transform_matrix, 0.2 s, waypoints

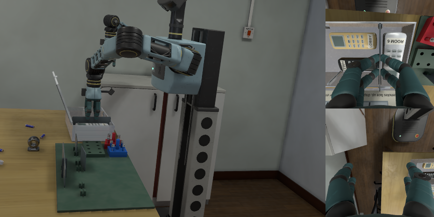R 272 -420 272, 0 0 -100, 0 100 0, 112, tips 19 -66 131, 19 66 131, -19 66 131, -19 -66 131. L 407 45 90, 0 0 -100, -3 100 0, 0, tips 19 7 130, 19 -6 131, -19 -6 130, -19 7 131. Base. Camera 623 1634 525, -31 -92 -23, -95 29 10
right matrix: -1.000 0.000 -0.002 0.272 0.000 1.000 0.001 -0.420 0.002 0.001 -1.000 0.272; gripper: 0.112; thumb: 0.019 -0.066 0.131; index: 0.019 0.066 0.131; middle: -0.019 0.066 0.131; ring: -0.019 -0.066 0.131
left matrix: -1.000 -0.026 -0.005 0.407 -0.026 1.000 0.003 0.045 0.005 0.003 -1.000 0.090; gripper: 0.000; thumb: 0.019 0.007 0.130; index: 0.019 -0.006 0.131; middle: -0.019 -0.006 0.130; ring: -0.019 0.007 0.131
base: 0.000 0.000 0.000

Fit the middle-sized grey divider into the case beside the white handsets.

right matrix: -1.000 0.000 -0.001 0.272 0.000 1.000 0.000 -0.419 0.001 0.000 -1.000 0.272
left matrix: -1.000 -0.030 0.003 0.407 -0.030 1.000 0.004 0.045 -0.004 0.004 -1.000 0.090; thumb: 0.019 0.008 0.130; index: 0.019 -0.007 0.131; middle: -0.019 -0.007 0.130; ring: -0.019 0.008 0.131
